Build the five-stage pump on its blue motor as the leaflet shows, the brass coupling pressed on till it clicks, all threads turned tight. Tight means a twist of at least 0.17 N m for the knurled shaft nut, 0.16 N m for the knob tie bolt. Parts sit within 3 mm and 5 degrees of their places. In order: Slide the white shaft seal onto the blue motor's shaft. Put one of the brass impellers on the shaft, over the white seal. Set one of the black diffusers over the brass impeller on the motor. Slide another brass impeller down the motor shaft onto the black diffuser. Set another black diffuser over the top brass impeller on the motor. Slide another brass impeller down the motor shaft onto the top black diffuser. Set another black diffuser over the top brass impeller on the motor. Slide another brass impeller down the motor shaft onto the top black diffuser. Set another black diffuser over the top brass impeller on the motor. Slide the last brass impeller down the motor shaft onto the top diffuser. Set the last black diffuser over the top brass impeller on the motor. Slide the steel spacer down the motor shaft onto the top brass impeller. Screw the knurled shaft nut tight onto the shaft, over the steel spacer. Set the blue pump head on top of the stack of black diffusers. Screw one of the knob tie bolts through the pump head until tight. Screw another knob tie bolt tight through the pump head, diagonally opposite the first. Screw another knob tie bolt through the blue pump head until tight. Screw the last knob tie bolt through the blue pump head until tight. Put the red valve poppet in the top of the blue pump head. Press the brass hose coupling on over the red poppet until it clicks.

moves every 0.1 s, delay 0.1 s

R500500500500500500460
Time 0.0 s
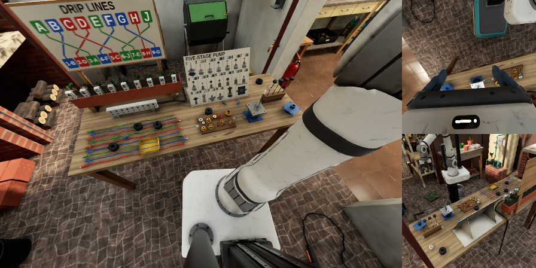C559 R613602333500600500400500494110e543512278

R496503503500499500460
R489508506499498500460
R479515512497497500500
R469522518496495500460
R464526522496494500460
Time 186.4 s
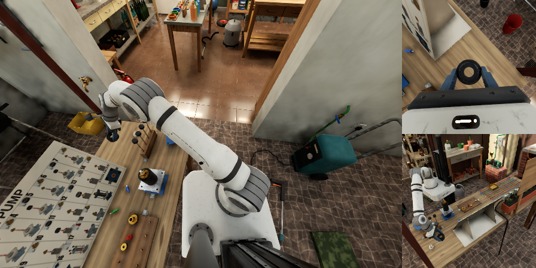C559 R374665345470589466425500566055e461566321

R524478477500481500500
R525479476500481499500
R525480476499481499500
R526480476499481499500
R527481476500482499500
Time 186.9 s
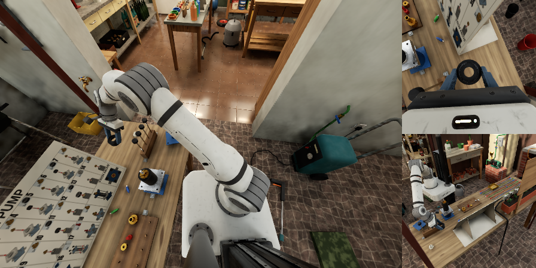C559 R388653332483589458407500536055e466553315

R527482476500482500500
R527483476500481500500
R527484476499481499500
R527484476500482499500
R527484476500482499500
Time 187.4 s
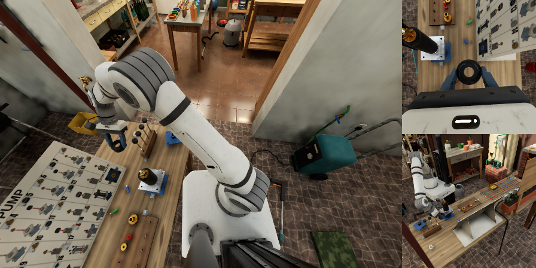C559 R402644319498589455400500503055e473542307

R528485476500481500500
R528486476499481500500
R528486477499482499500
R527486477500482499500
R526487478500482500500
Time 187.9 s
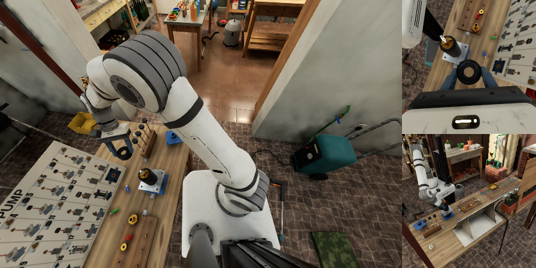C559 R417636307514589457405500469055e480532298

R524488479500484500500
R518491484500488499500
R512494490500492499500
R506497496
R502499499
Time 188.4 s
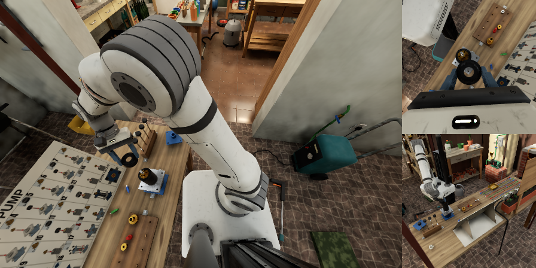C559 R426632299523589461413500451055e485527293

hold
hold
hold
R506501494
R513502488
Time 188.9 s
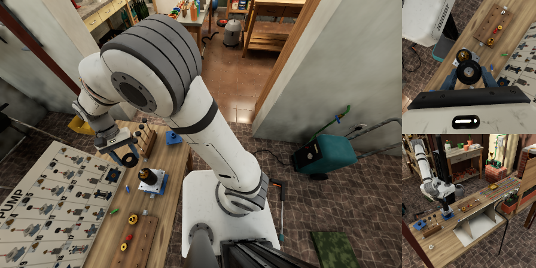C559 R427632298523589461413500451055e486527292

R518502483
R520503481
R517506484
R512509489
R505513495
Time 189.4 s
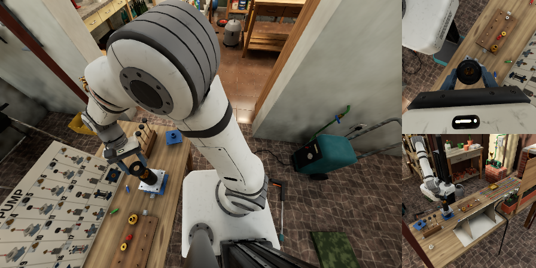C559 R436635290522589461413500451055e490523288

R501518498
R500522500
R501523500
R501519500
R500513500
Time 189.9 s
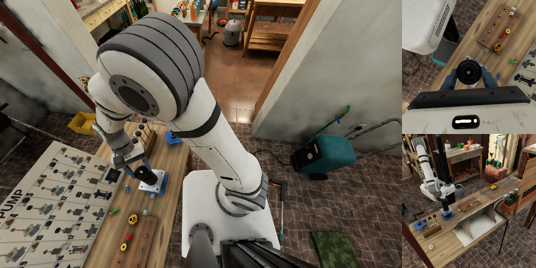C559 R437646290523589461413500451055e485527290

hold
R500501500
hold
hold
R500501500500500500511
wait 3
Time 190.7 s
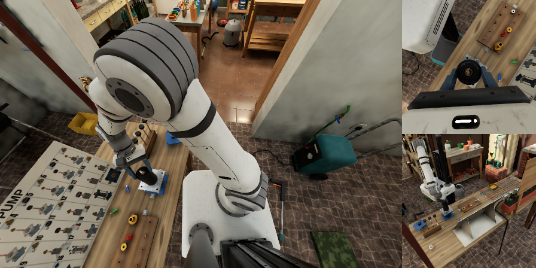C559 R436648290523589461413500451061e484528291

hold
hold
R500495500
R500487499500499500500
R499480493500498500500
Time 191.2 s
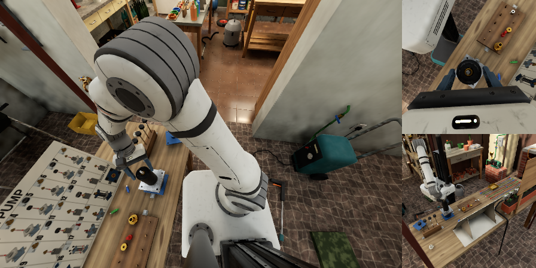C559 R436646290523589461413500450067e485527290

R497475483500497500500
R494480471500496500500
R492492460500496500500
R490505454500496500500
R490512453499496500500
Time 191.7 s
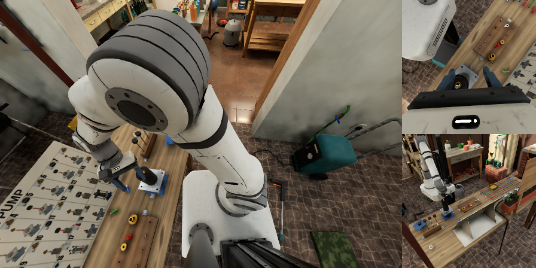C559 R433639273525589463417500444067e487524281

R490516454499496500500
R491520455500495500500
R491522456500495500500
R490522456499496500500
R490523457499496501500
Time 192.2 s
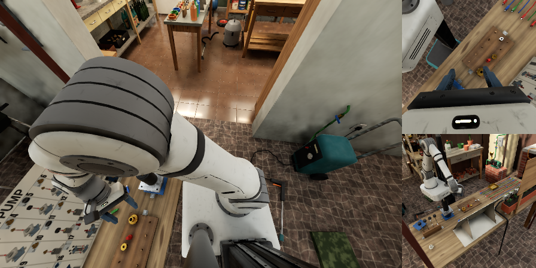C559 R428650248529589465422501437067e476530270

R491524458500496501500
R491524458500496500500
R491525458499496500500
R490526458499496500500
R491526458500496500500
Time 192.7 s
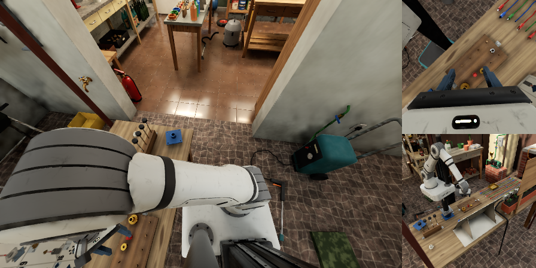C559 R423663224532589467428501431067e465541257

R491526459500496501500
R491527459499496501500
R491526461499496500500
R492525463500496500500
R493521470500496501500
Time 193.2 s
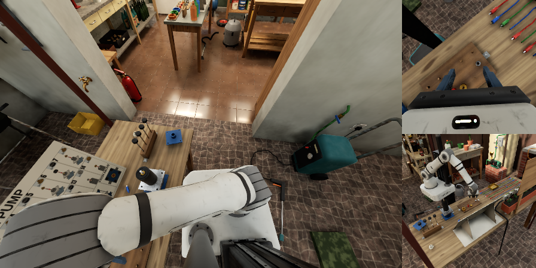C559 R419676205534589470433501426067e458552246

R495515479
R497508488499499500500
R499503495
hold
hold
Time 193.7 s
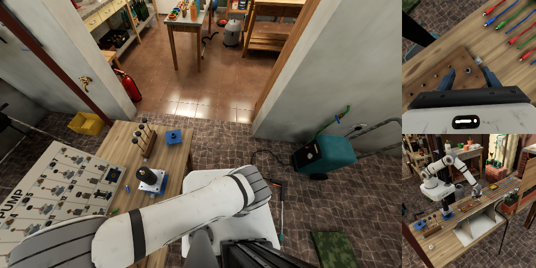C559 R418682196535589471436500424067e455561239

R503506500500500500463
R505514500
R506520499
R504521499
R502518500
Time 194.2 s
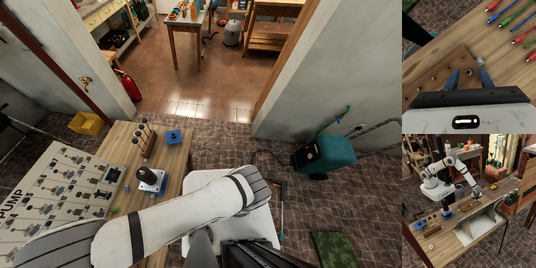C559 R420690196535589471436500424037e453565237

R501513500
R500506500
hold
hold
R500500500500500501496
hold
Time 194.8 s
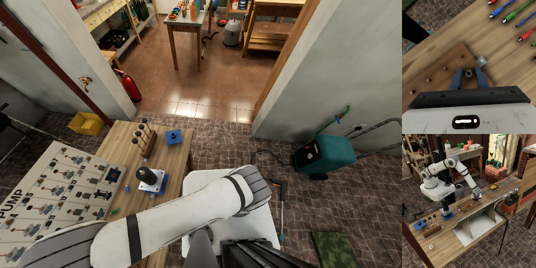C559 R420693196535589471436500424030e452567236

R500500500500500500500
hold
R500500501500500500496
hold
R501499500500500500496
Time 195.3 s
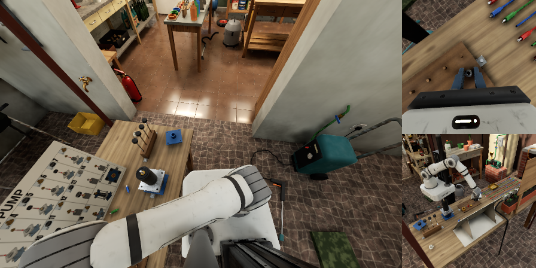C559 R420693196535589471436500424022e452567237

hold
R500500500500500500496
hold
R500499500500500500496
R500494500
R500488500
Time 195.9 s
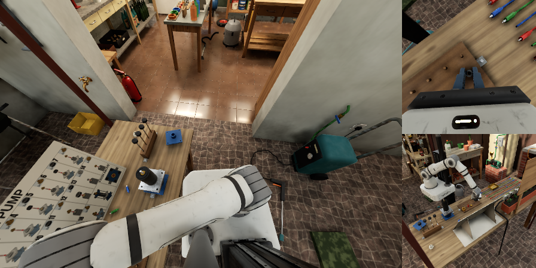C559 R420693196535589471436500424017e453566237

R500485500500500500506
R500487500
R500492500
hold
hold
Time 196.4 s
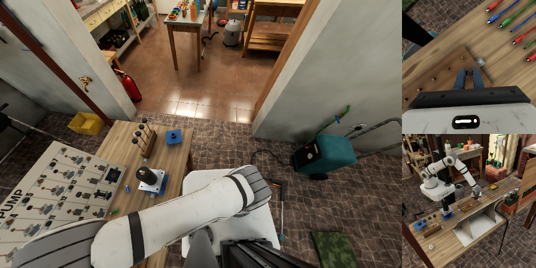C559 R420687196534589471436500424017e454563237

hold
hold
R501493506500501500500
R503485513500502500500
R505477524500503500500
R507472533500504500500
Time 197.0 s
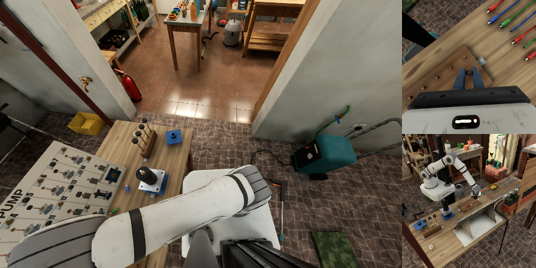C559 R421683200534589470434500425017e457557242

R508470540500504499500
R508470543500504499500
R508471544500505500500
R509472544501505500500
R509473544501504499500
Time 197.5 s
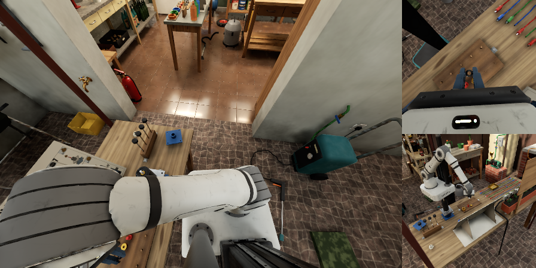C559 R425667222531589467427499431017e466541257

R509473544500504499500
R508473545500505500500
R509474545500505500500
R509475545501504499500
R508475545501504499500
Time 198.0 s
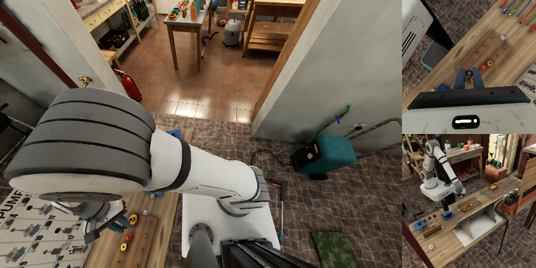C559 R428654244528589464422499437016e474532269

R508475546500505500500
R509475546500505500500
R509476546501504500500
R508477546501504499500
R508480545500504499500
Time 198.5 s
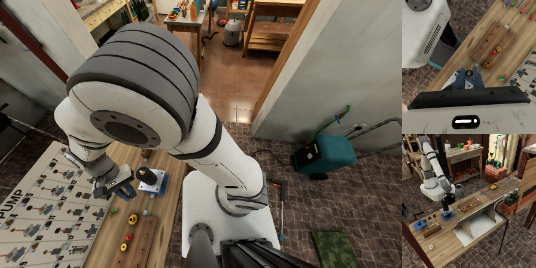C559 R434639271525589462416500445017e488523282

R507483542500504500500
R506491532501503500500
R504497521501502500500
R501500510
hold
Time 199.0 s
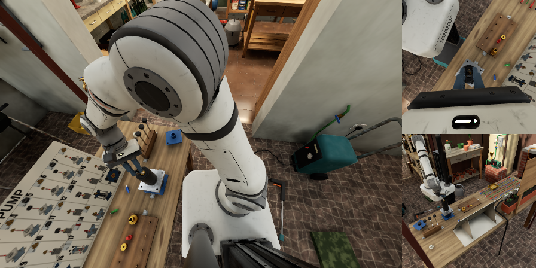C559 R437633288522589461413500450017e492522287

R500500500
hold
hold
hold
R500504500
R500509500
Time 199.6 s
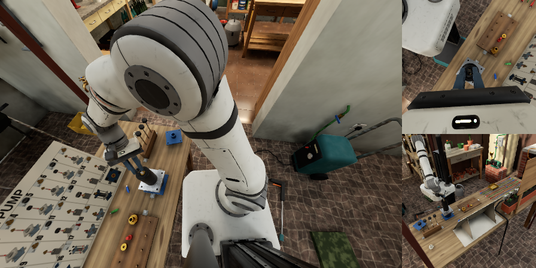C559 R437633289522589461413500450017e492522287

R500511500
R500511500
R500510500
R500510500
R500510500
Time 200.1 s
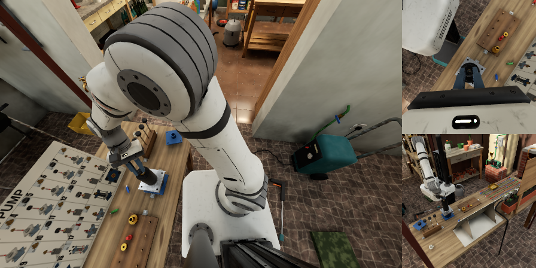C559 R437639289523589461413500450017e489524289

R500508500
R500505500
hold
hold
R500500500500500500510
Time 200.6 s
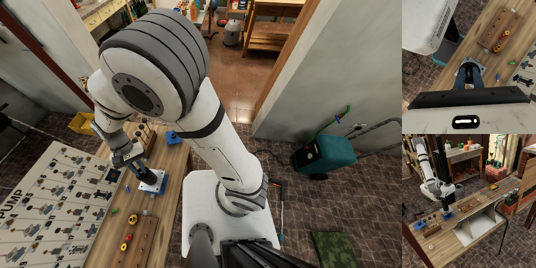C559 R437642289523589461413500450016e487525289

R500500500500500500505
hold
hold
R500498500
R500491500500499500500
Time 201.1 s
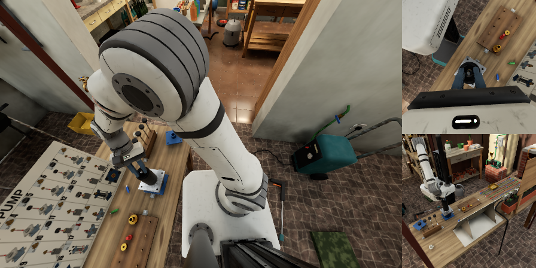C559 R437642289523589461413500450021e488525289

R500483499501497500500
R498476494502492501500
R496472487503487502500
R493479476504483503500
R489489468504482504500
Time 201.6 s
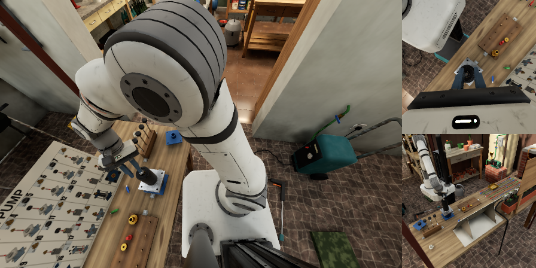C559 R435630283526592470424500435021e493521283

R487500464504482504500
R487508464503482504500
R487513464503482504500
R487516465503482504500
R487518466502482505500
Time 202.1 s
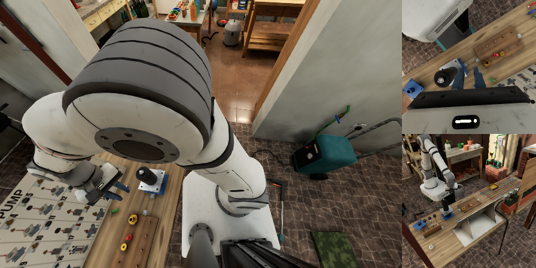C559 R429634265527595484448501415021e489523274

R487520467502481505500
R487521468502482505500
R488523468501482506500
R488525469500482506500
R488526470500482506500
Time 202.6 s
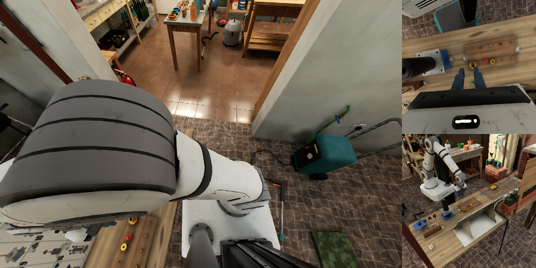C559 R421647246521598497483500401021e479529261

R488528471500482506500
R489529472500482506500
R490530473500482506500
R489531474499482506500
R490533476498482506500
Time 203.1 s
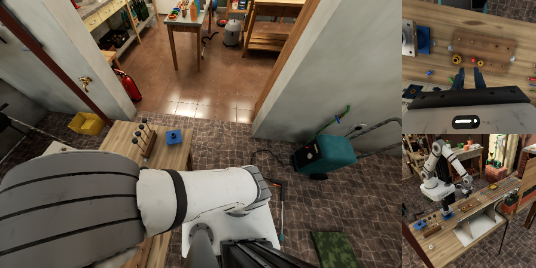C559 R415663230510599502518500402021e471537250

R491535479498482505500
R493535484498483505500
R494534488498484505500
R497527493498488504500
R498518496499492503500
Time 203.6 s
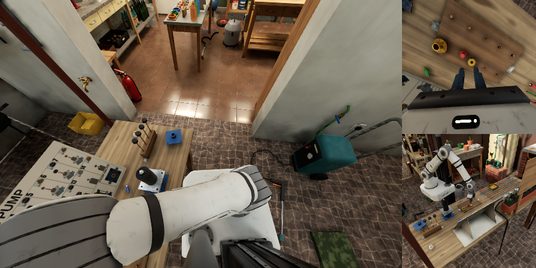C559 R412680222502600501545500411021e464546244

R500508499499496502500
R500502500
R500500501500500500500
hold
R500500500500500500516
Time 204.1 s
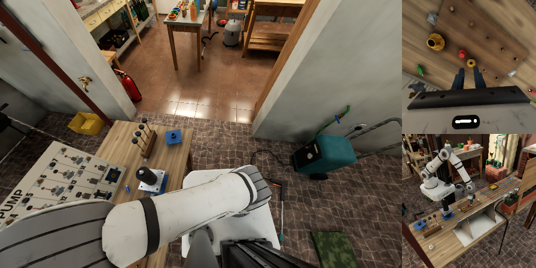C559 R412684222500600500550500413021e462549243

hold
hold
hold
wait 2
R501501500
R503506499
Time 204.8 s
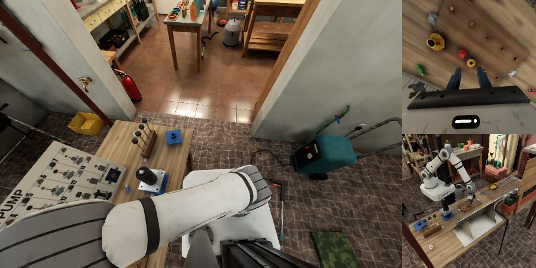C559 R412684222500600500550500413037e462549243

R505513499
R504520499
R503522499
R502518499
R501512500
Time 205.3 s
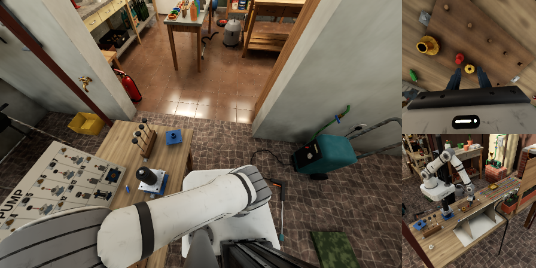C559 R414693221500600500550500413037e459554240

R500506500
hold
hold
hold
R500499500500500500494
hold
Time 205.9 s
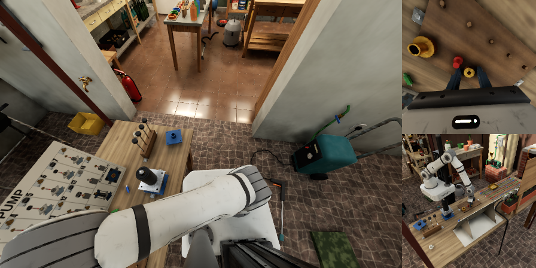C559 R414695221500600500550500413037e458556240

hold
R500500500500500500494
hold
R500500501500500500494
hold
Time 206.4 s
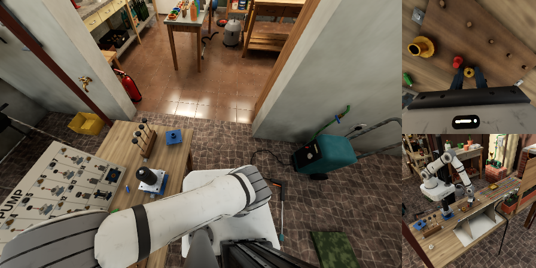C559 R414695221500600500550500413024e458556240

hold
R500497500
R500491500500500500494
R500486500
R501485500
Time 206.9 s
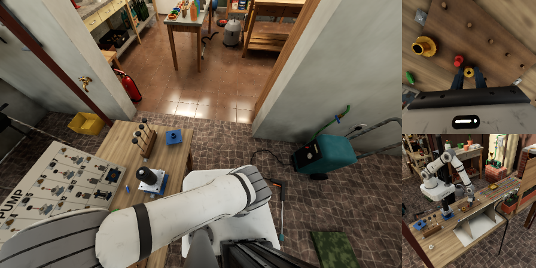C559 R414692221500600500550500413024e459553241

R501489500
hold
R500499500
hold
hold
R500492502500497500500
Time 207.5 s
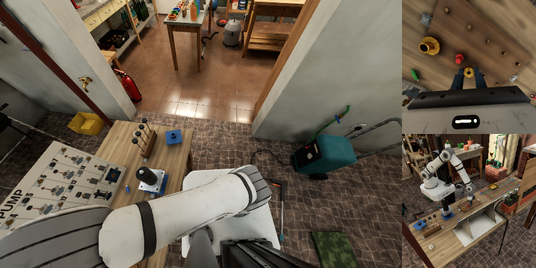C559 R414689221500600500550500413024e461551241

R501484504500493500500
R504476511500488500500
R508471518500484499500
R510469524500482499500
R511470527500481500500
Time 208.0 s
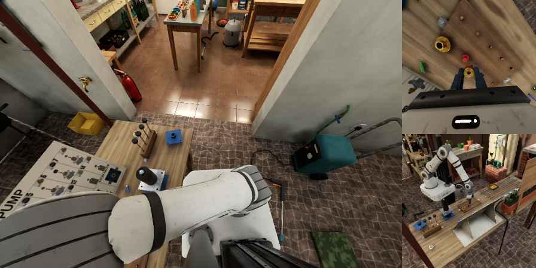C559 R416677227500600500566500425024e468541248

R511472530500481500500
R512473531500481500500
R512474531500481500500
R512475531501481500500
R512476532501481499500
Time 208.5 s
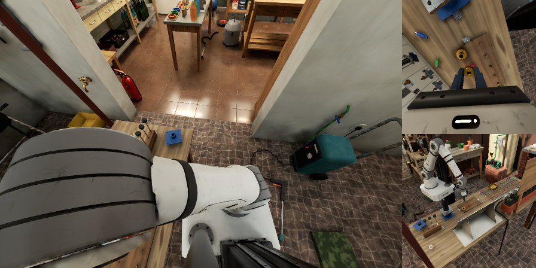C559 R422662243500600499589500454024e479529259

R513477533500481499500
R513477533500481500500
R513477533500481500500
R513478533500481500500
R513479534501481500500
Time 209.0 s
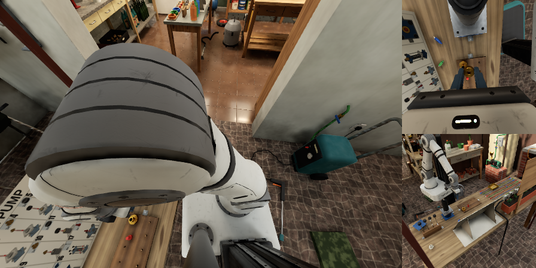C559 R429650262500600499599500488024e493521269

R513478534501481500500
R513479533500481499500
R512480532500482500500
R511482530500483500500
R510486523501487500500
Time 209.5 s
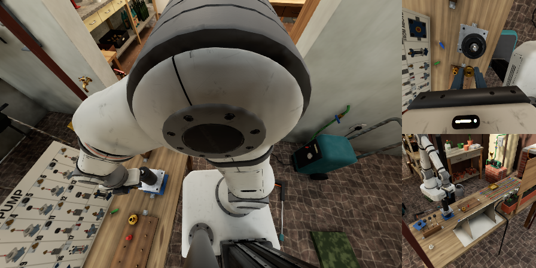C559 R435638280500600499597500523024e505516275

R506491516501491500500
R503496508
hold
hold
hold
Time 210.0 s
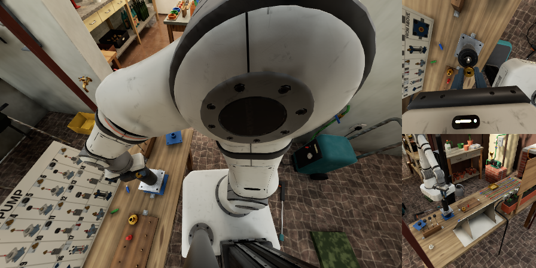C559 R438635286500600500594500534024e508515276

hold
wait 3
R498501505
R496503509
R496505510
R497505508
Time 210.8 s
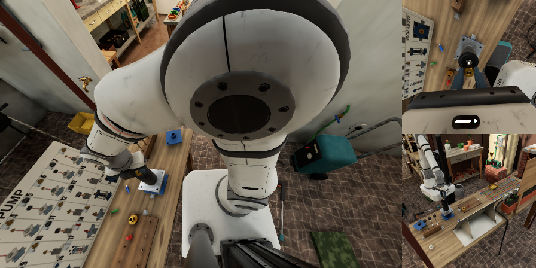C559 R436637289500600500594500534024e506516277

R498506505
R499506502
R500508500
R500506499
R500503499
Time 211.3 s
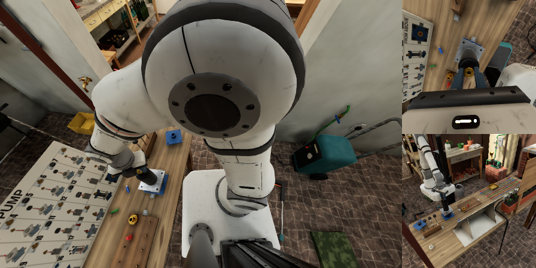C559 R436640290500600500594500534024e503517277

R500503499
hold
hold
R500502500500506500500
R500502500500516500500
R499502500500532500500
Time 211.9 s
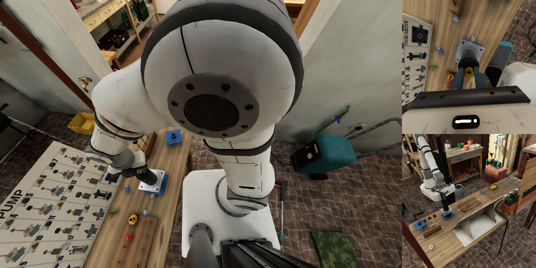C559 R436640290500600500597500523024e503517278

R499502500500547500500
R499502500500554500500
R499502500500555500500
R499502500500555500500
R499502501500555500500
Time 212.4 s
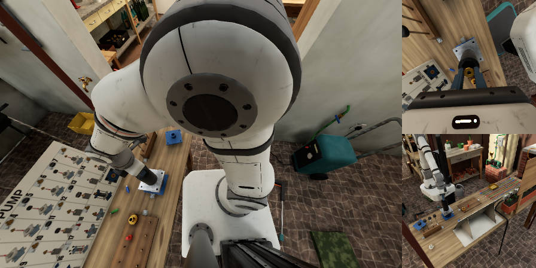C559 R436640290500600500582500442024e503517278

R499502501500556500500
R499502501500556500500
R499502501500555500500
R499502501501555500500
R499502501501555500500
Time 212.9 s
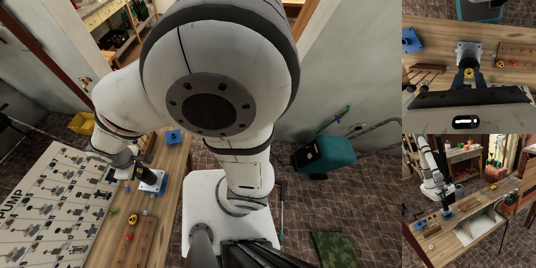C559 R436640290500600500482500402024e503517278

R499502501500555500500
R499502501500556500500
R499502502500556500500
R500502502500555500500
R500502501501555500500
